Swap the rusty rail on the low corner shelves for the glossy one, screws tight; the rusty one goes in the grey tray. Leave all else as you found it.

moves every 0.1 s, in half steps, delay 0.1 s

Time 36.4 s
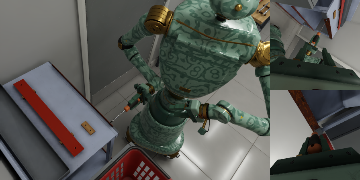C554 R528733391433500425528593475033e518712483 L573704370426561528440421512051e685684351

R499500498430500427500e520502511
R497500497449500446500
R494500493470500469500
R491500492491500492500
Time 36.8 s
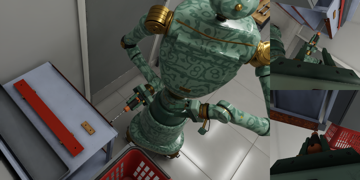C554 R528733390433498426566544439033e523713486 L573703370426561528440421512051e685684351

R494498493516500518500
R494498495539500541500
R494498495561500565500e472496483
R493498496576498582500
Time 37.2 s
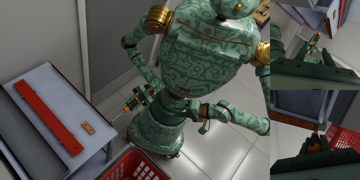C554 R527733390433499426561555443033e522713485 L573703370426561528440421512051e685684351

R493498496584498588500
R494496495585498592500e468496478
R494498495585498592500
R496496493585498592500
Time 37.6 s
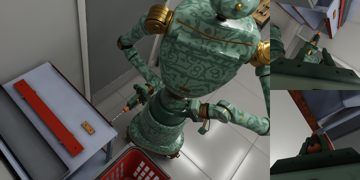C554 R527733390433501425512599490033e516712482 L573704371426561528440421512051e685684351

R496496493587498591500e474498470
R496498493585498592500e473498466
R496500493585498592500e475498466
R496498493585498592500e478498467
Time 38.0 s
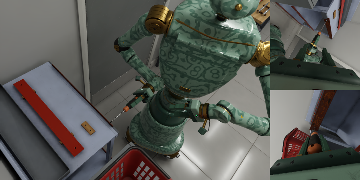C554 R527733390432503426452574547033e512712477 L573704370426561528440421512051e685684351

R496498493587498591500e480498466
R496500493587498591500e480498466
R496500493587498591500e482496466
R496502493588498593500e481496464
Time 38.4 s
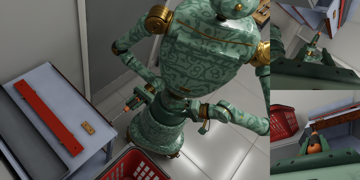C554 R527732390430503428428495569033e509712470 L573704370426561528440421512051e685684351

R496502493587498591500
R496502493587498591500
R496502495587498591500
R494502495587498591500
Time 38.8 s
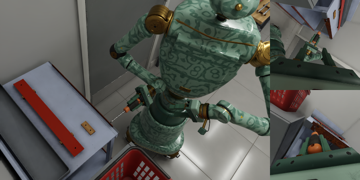C554 R528733389429501430459418540033e507712464 L573704370426561528440421512051e685684351

R494502495589498590500
R494502495581498584500e478488461
R494502495554498555500
hold
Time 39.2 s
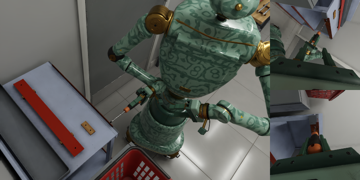C554 R528733390429499430518403483033e505711458 L573703370426561528440421512051e685684351

hold
hold
R501498502
R505498509496498495500
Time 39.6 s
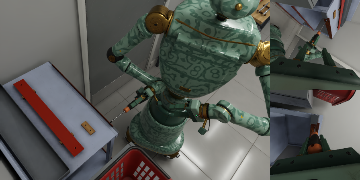C554 R528733390429498429527407475033e504710456 L573703370426561528440421512051e685684351

R505498509467498466500
R504498505436500431500
R502498501418502414500
R501498502416502412500
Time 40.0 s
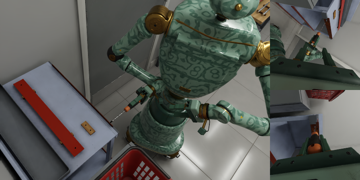C554 R528733391430500429503400497033e505711460 L573704370426561528440421512051e685684351

R501498502414500413500
R501498502413500411500e509502529
R501498502415500410500
R500498500415502410500
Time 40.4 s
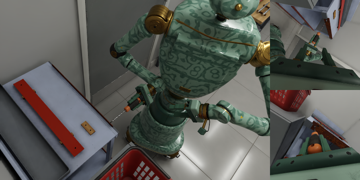C554 R528733391430502429446433551033e508712467 L573704370426561528440421512051e685684351

R501498502415502410500
R501500502413502411500e512498528
R499498502414500413500
R498500501415502410500
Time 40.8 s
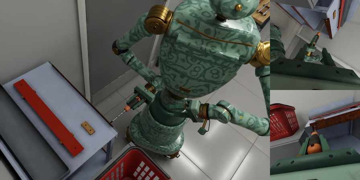C554 R528733391431504427429517568033e511712473 L573703370426561528440421512051e685684351

R499500502415500410500e514500527
R501500502415502410500
R501500502416502412500
R501500502416500412500e519500522
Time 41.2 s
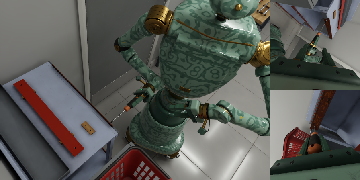C554 R528733391433502426465587534033e514712479 L573704370426561528440421512051e685684351

R501500502413500411500
R500500500415500410500
R500500500415502410500e523502516
R501500502418500414500
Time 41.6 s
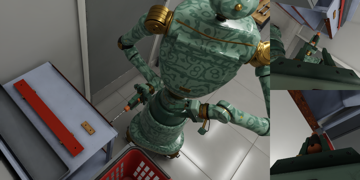C554 R528733391434500425528593475033e519712484 L573704370426561528440421512051e685684351

R499500498430500427500
R497500497449500446500
R494498493470500469500
R491500492491500492500
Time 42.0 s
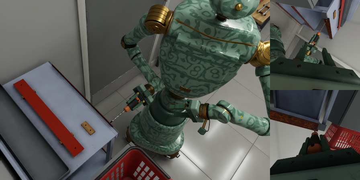C554 R528733391433498426566544439033e523712486 L573704370426561528440421512051e685684351

R492498494516500518500
R494498495539500541500e477500486
R494498495561500565500
R493500496577500584500
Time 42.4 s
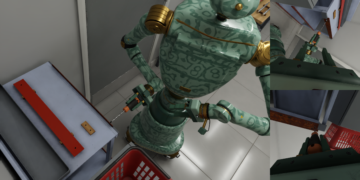C554 R527733390433499426562554443033e522712485 L573703370426561528440421512051e685684351

R493498496585498590500
R493496496587498591500e468494476
R494498495587500591500
R494498493586498593500
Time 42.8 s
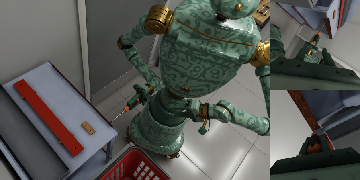C554 R527733390434501425513599490033e516712482 L573703370426561528440421512051e685684351

R494498493585498592500e472498469
R496496493587498591500e471498467
R496498493587498591500e478498467
R496498493587498591500e480498466
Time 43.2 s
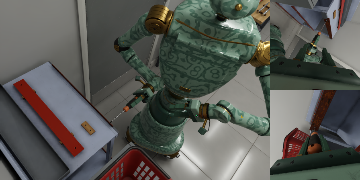C554 R527733390432503426452575547033e512712477 L573704370426561528440421512051e685684351

R496500493588498593500e479498464
R496500493587498591500
R496502493587496591500
R496502493587498591500
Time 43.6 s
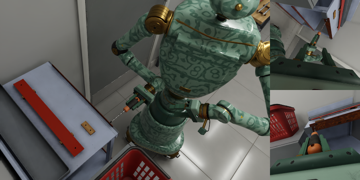C554 R527732390430503428428494569033e510712471 L573704370426561528440421512051e685684351

R496502493587498591500
R496502493587498591500e480494460
R496502493589498590500e477492459
R494502495587498589500e480492460
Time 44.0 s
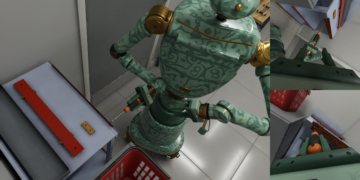C554 R528733390429501430459418540033e507712464 L573704370426561528440421512051e685684351

R494502495587498591500
R494502495581498584500
R494500495554498555500
hold
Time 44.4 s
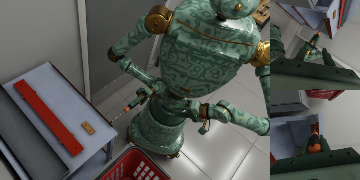C554 R528733390429499430518403484033e505711458 L573704370426561528440421512051e685684351

hold
hold
R501500502
R505498509496498495500
R505498509469498465500
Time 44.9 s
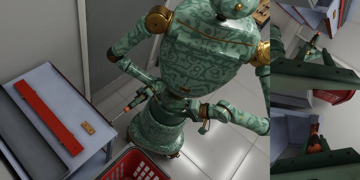C554 R528733390429499429527407475032e504710457 L573704370426561528440421512051e685684351

R504498505436500433500
R501498502419502416500
R501498502415502410500
R501498502415502410500e510502528
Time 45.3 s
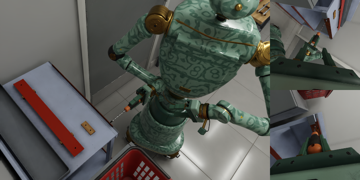C554 R528733391429501429487401511032e506711462 L573704370426561528440421512051e685684351

R501498502415502410500
R501498502415502410500
R501498502415502410500
R501498502414502413500e510500528
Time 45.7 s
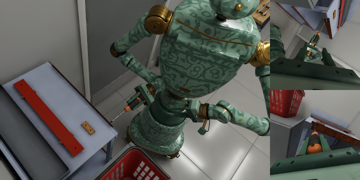C554 R528733391430504429436452560032e509712469 L573704370426561528440421512051e685684351

R500500500414502413500
R500500500415500410500
R499500502416500412500
R499498502415502410500e512498526
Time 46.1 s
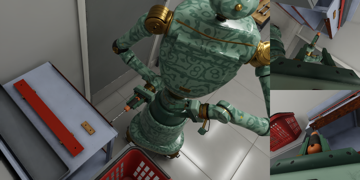C554 R528733391432504427433538564032e511711475 L573704370426561528440421512051e685684351

R501498502415502410500
R500498500415502410500
R501502502415502410500e519500523
R501502502415500410500
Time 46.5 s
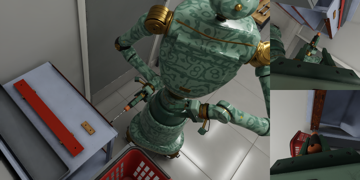C554 R528733391434502425480596520032e515711481 L573704370426561528440421512051e685684351

R501500502413500411500
R501500502415502410500e524504518
R500500500418500412500
R499500498430500427500
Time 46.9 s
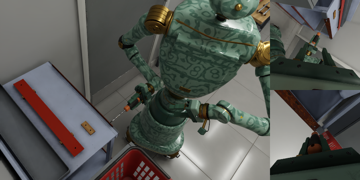C554 R528733391434499425542582462032e519712485 L573704370426561528440421512051e685684351

R497500497448500444500
R494498493470500469500
R491498492491500492500
R492498494516500518500
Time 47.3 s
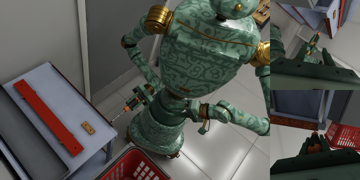C554 R527733390433498426568539438032e523712486 L573704370426561528440421512051e685684351

R494498495539500541500e477498486
R494498495561500565500
R493500496576498582500
R493498496585498590500
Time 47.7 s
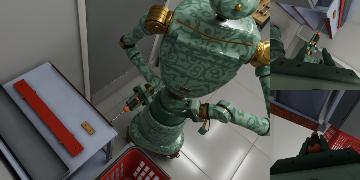C554 R527733390433499425554568451033e520712485 L573704370426561528440421512051e685684351

R493498496585498592500e468494476
R494498495585498592500
R494498495585498592500
R496498493588498593500e474498470
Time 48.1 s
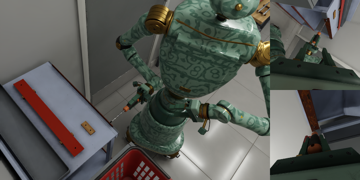C554 R527733391434502425497600505033e515711481 L573703370426561528440421512051e685684351

R496498493587498591500e473498466
R496498493585498592500e478500467
R496500493588496593500e480500468
R496500493588496593500e482500466
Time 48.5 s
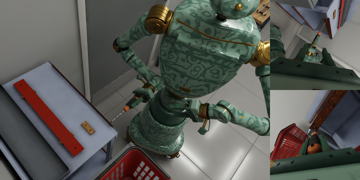C554 R527732390432504427442558557032e511711476 L573704370426561528440421512051e685684351

R496500493587498591500e481498464
R496500493585498592500
R496500493587498591500
R496502493588496593500
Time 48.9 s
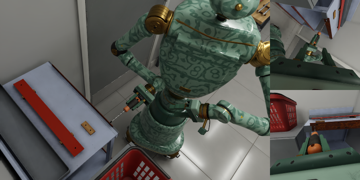C554 R528732390430504429431473567032e509712469 L573703370426561528440421512051e685684351

R496502493587496591500
R496502493587498591500e480494460
R496502493587498591500
R494502495587496591500
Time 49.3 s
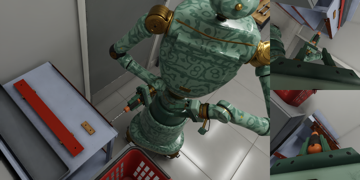C554 R528733390429501430472408527033e507712463 L573704370426561528440421512051e685684351

R494502495581496584500
R494502495552498556500
R494500495521498523500
hold
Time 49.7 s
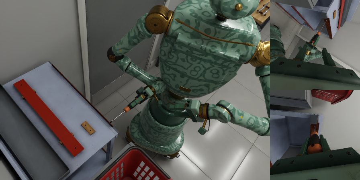C554 R528733390429499429526406476032e505711457 L573704370426561528440421512051e685684351

hold
R496500495
R499500498
R506500505
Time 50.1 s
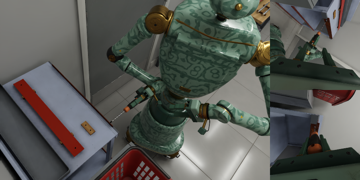C554 R528733390429499429527407475032e504710457 L573703370426561528440421512051e685684351

R511500516499498498500
R510502535492496486500
R499504554479494471500e491488555
R477508571464492448500e470466574
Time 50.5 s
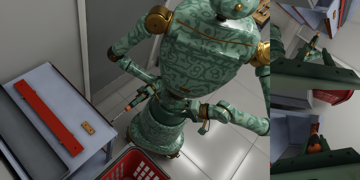C554 R529734393430500428524406477032e505710460 L573704370426561528440421512051e685684351

R457512581452492429500e450444579
R443512583444494416500e442426573
R440512580443496413500
R442510573446500416500
